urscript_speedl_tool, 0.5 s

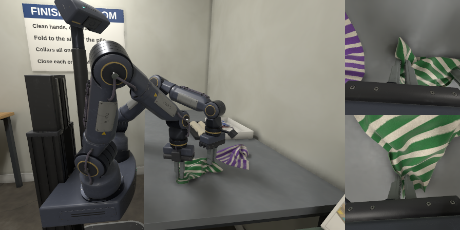R 34 388 648, 6 100 -1, 95 -6 -30, 8. L 169 361 715, 0 100 0, -78 0 -62, 9. Base. Camera 401, 0 22 97, 100 -1 0

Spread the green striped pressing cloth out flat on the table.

speedl(in_tool([0.000, -0.001, 0.000, 0.00, -0.01, 0.00]), a=5) # right
rq_move(244) # right
speedl(in_tool([0.000, 0.000, 0.000, 0.00, 0.00, 0.00]), a=5) # left
rq_move(239) # left
set_base([0.000, 0.000, 0.000])
